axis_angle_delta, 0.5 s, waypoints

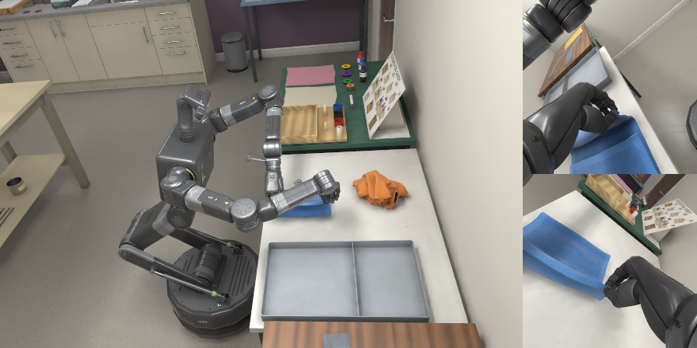R 623 -97 95, 0 3 -100, 4 100 3, 0, tips 15 43 122, 17 58 126, 4 53 125, -13 49 122, -28 52 109. L 406 -106 90, 1 -5 -100, -8 99 -6, 0, tips 16 -45 121, 24 -57 125, 4 -56 125, -13 -51 122, -28 -53 109. Base. Camera 751 -1432 1305, -21 76 -61, 98 17 -13

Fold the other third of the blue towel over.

right position: -0.1 5.3 0.8; rotation: -1.00 0.02 0.01 6.7; gripper: 0.1; thumb: 0.4 2.8 -1.5; index: 0.3 -2.2 -0.9; middle: 0.1 -0.7 -0.3; ring: 0.0 0.0 0.0; little: 0.0 -0.1 0.0
left position: -0.2 5.0 0.7; rotation: -1.00 -0.03 0.01 6.5; thumb: 0.4 -2.4 -1.3; index: -0.4 1.8 -0.8; middle: 0.1 0.9 -0.4; ring: 0.0 0.0 0.0; little: 0.0 0.0 0.0
base: 0.0 0.0 0.0
